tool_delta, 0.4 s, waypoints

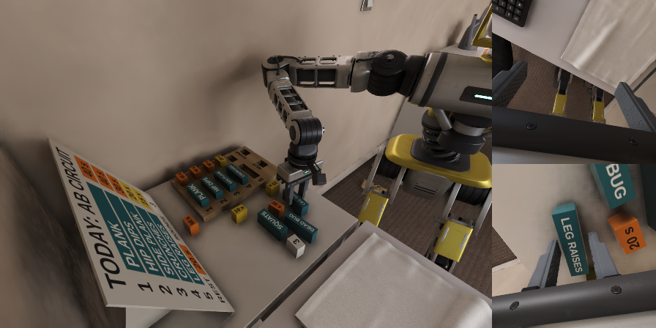R 136 484 486, 0 100 0, -86 0 -51, 36. L 437 214 109, 0 100 0, -84 0 55, 110. Base. Camera 521, 0 60 80, 100 0 0

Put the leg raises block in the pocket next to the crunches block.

R500500504500500501500 L499499501500500500500 B500500500
